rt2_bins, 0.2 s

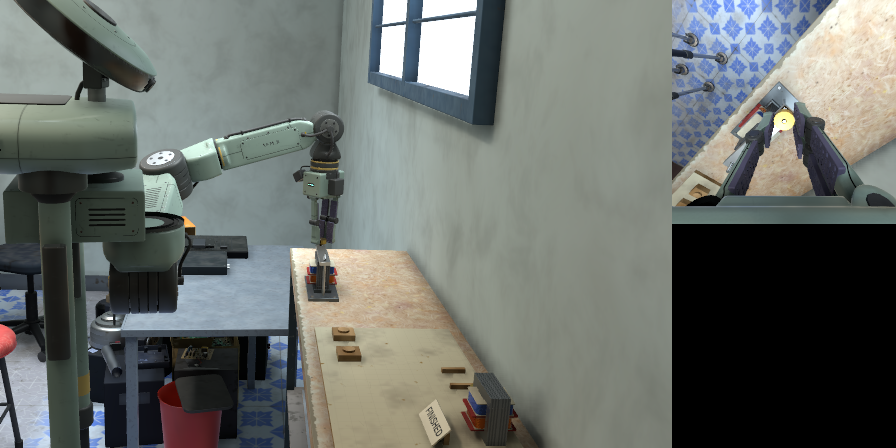R 623 352 111, 0 0 -100, 82 57 0, 24. Base. Camera 201 -1258 531, 27 94 -23, 96 -26 5

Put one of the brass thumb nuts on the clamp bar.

0 128 128 128 128 128 43 207 128 128 128
